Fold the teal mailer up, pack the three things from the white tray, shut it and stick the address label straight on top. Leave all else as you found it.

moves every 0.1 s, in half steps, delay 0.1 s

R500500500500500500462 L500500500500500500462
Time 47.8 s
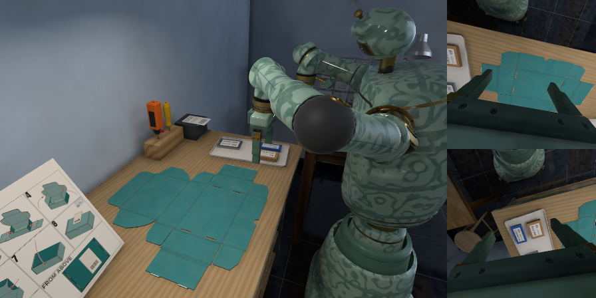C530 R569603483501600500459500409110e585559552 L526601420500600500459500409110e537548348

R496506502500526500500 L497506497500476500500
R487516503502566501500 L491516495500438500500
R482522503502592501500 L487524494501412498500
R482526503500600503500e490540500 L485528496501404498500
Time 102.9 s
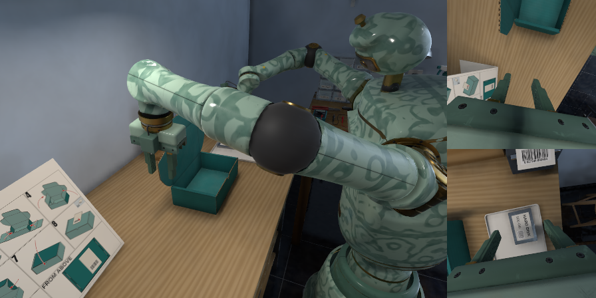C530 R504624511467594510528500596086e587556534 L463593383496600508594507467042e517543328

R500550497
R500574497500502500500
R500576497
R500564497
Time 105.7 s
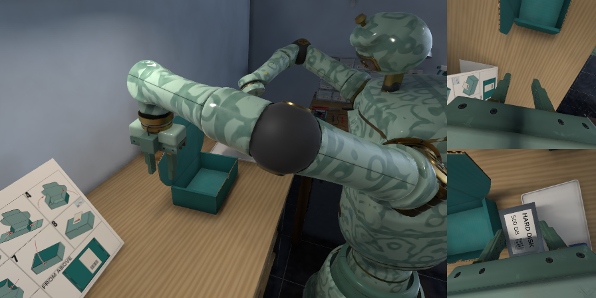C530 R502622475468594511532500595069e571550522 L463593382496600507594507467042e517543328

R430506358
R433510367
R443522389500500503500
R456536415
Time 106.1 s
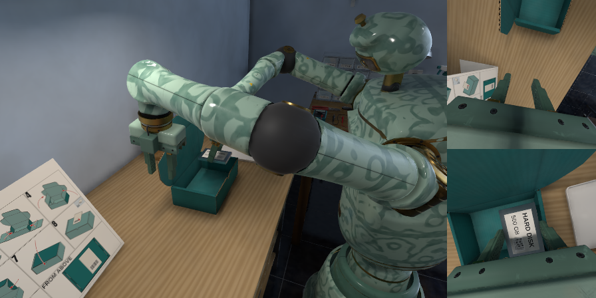C530 R488624446469594511532499595069e552553497 L463593382496600507594507467042e517543328

R471554448
R483566473
R492572491
R498568499
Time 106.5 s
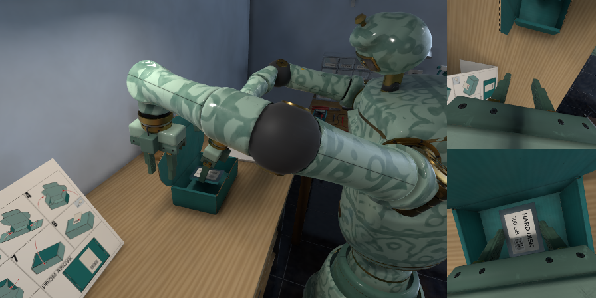C530 R483636436468594511533500595069e545561484 L463593383495600507594507467042e517543328

R502550501
R502528501500500500510
R502512501
hold
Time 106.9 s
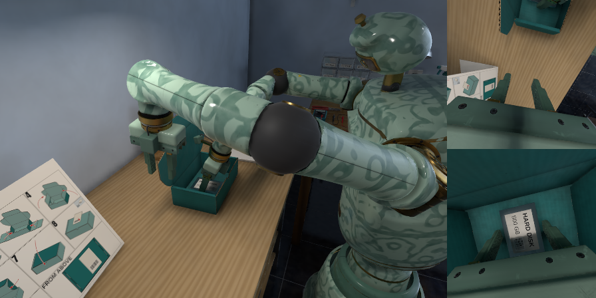C530 R483646436468594511532500595079e544568483 L463593383495600507594507467042e517543328

hold
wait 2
R500456500
R504416501500498500500
R514404509500490500500
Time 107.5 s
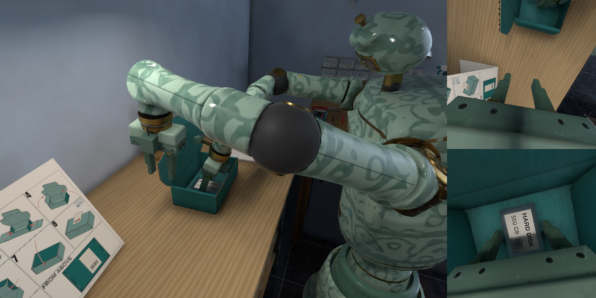C530 R483640436468594511532500595079e545563484 L462593383496600507594507467042e517543328

R529418521500480500517
R553440543500462500500
R577460560500444500500e561460612
R599476578500428500500
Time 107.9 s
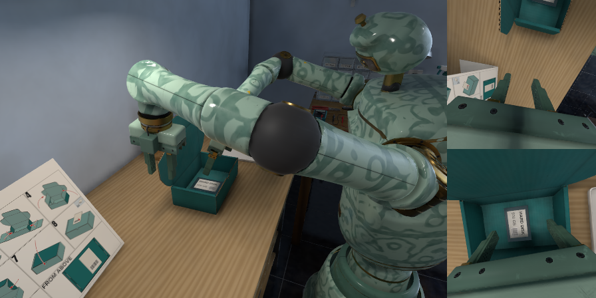C530 R491625442466594504512500599096e553553500 L462593382496600508594507467042e517543328

R612486587501418498500
R618494589501414498500
R617498588501414498500
R615504587501414498500
